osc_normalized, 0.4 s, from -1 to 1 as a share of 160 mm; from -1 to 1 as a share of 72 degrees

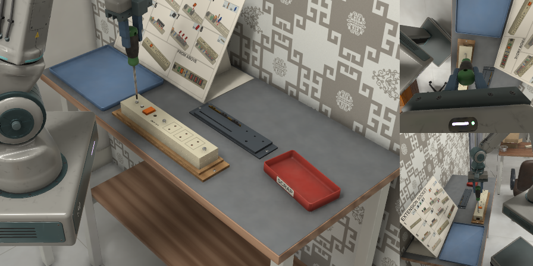R 251 357 230, 0 0 -100, 61 79 0, 31. Base. Camera 434 -976 951, -1 80 -60, 100 1 -1

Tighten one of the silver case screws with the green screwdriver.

[-0.008, -0.010, -0.021, -0.006, 0.000, 0.667, 0.61, 0.000, 0.000, 0.000]
